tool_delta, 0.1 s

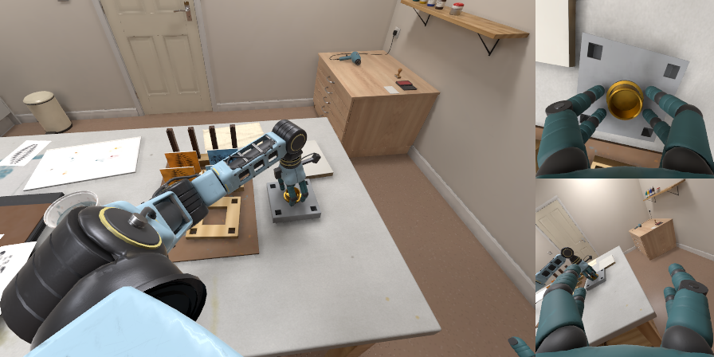R 382 377 64, 2 16 99, 90 43 -9, 112, tips 19 -66 131, 19 66 131, -19 66 131, -19 -66 131. L 76 573 516, 11 99 5, 36 1 -93, 52, tips 18 35 131, 19 -34 131, -19 -35 131, -19 34 131. Base. Head 45 45. Camera 623, 0 70 71, 100 0 0

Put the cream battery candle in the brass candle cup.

R500500500500500500500 L502500486t500500500i500500500m500499500r500500500 B500500500 E500500
